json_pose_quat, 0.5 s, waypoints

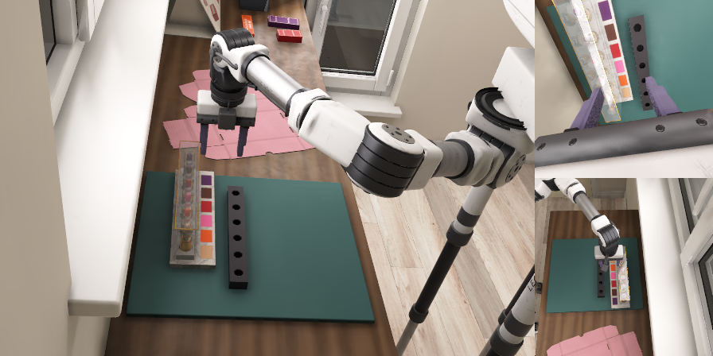R 737 -99 1012, 1 0 -100, -100 -2 -1, 62. Base. Camera 803 848 1723, -14 -76 -63, -99 7 13
{"arm": {"position": [0.737, -0.099, 1.012], "rotation": [0.001, -0.714, 0.701, -0.003], "gripper": 0.062}, "base": [0.000, 0.000, 0.000]}

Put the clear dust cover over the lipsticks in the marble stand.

{"arm": {"position": [0.720, -0.099, 1.017], "rotation": [-0.001, -0.714, 0.701, -0.001]}}
